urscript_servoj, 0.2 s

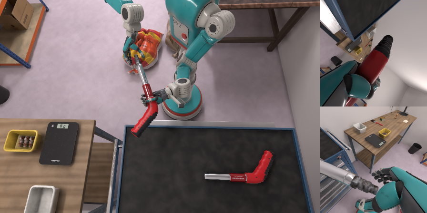R joints 109 35 -86 120 -101 79 -43, 333 1 1097, 0 65 -76, 77 -49 -41, 52, tips 10 0 82, 14 61 83, 3 62 83, -8 62 80, -19 63 71. L joints 24 -17 29 117 53 -57 126, 428 170 1117, 64 -16 75, -70 28 66, 0, tips 10 -29 78, 11 -36 79, 3 -35 79, -8 -38 80, -20 -38 71. Torso joints 406. Camera 516 388 1685, -18 -28 -94, -73 68 -6
servoj([1.8952, 0.6140, -1.5090, 2.0901, -1.7545, 1.3765, -0.7462]) # right
rq_move(48) # right
set_thumb([0.010, 0.000, 0.082]) # right
set_index([0.014, 0.061, 0.083]) # right
set_middle([0.003, 0.062, 0.083]) # right
set_ring([-0.008, 0.062, 0.080]) # right
set_little([-0.019, 0.063, 0.071]) # right
servoj([0.4224, -0.3028, 0.5019, 2.0348, 0.9218, -1.0004, 2.2063]) # left
rq_move(255) # left
set_thumb([0.010, -0.029, 0.078]) # left
set_index([0.011, -0.036, 0.079]) # left
set_middle([0.003, -0.035, 0.079]) # left
set_ring([-0.008, -0.038, 0.080]) # left
set_little([-0.020, -0.038, 0.071]) # left
set_torso([0.406])

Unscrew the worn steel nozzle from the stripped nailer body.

servoj([1.7821, 0.7450, -1.4245, 2.0566, -1.5890, 1.2424, -0.7328]) # right
set_ring([-0.008, 0.063, 0.080]) # right
set_little([-0.018, 0.063, 0.071]) # right
servoj([0.4245, -0.3043, 0.5015, 2.0359, 0.9176, -1.0008, 2.2113]) # left
set_thumb([0.011, -0.048, 0.066]) # left
set_index([0.013, -0.025, 0.074]) # left
set_little([-0.019, -0.036, 0.071]) # left
